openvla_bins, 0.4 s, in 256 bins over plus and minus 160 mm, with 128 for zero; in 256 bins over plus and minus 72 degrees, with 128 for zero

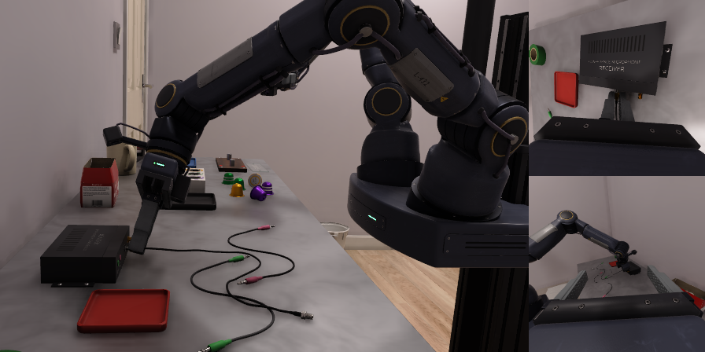R -14 -214 1066, -27 23 -93, -96 -11 25, 110. L -180 98 701, -24 92 -32, -15 29 95, 7. Camera 1058, 6 -98 -18

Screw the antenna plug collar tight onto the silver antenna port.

128 128 128 128 128 128 255 127 128 129 84 127 122 1
